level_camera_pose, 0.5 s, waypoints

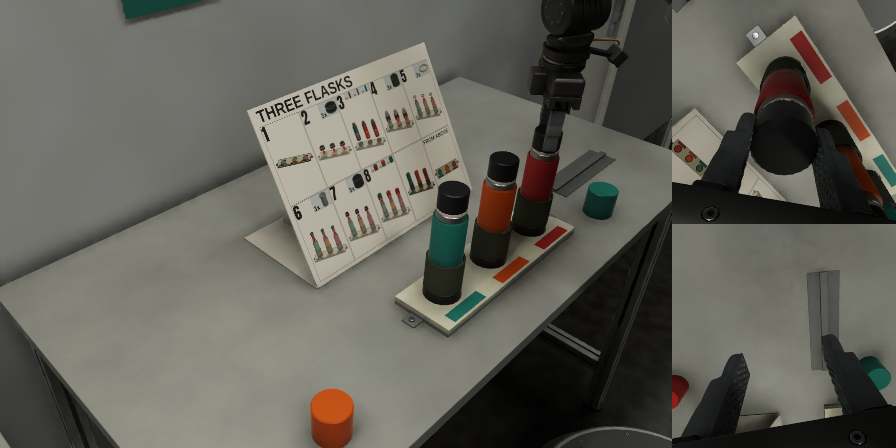R 511 416 1253, 0 100 0, 79 0 -61, 56. L 346 491 932, 0 100 0, -9 0 -100, 42. Base. Camera 687, 0 58 81, 100 0 0
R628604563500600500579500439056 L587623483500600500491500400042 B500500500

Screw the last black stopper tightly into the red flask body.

L586622483501600500491500400056
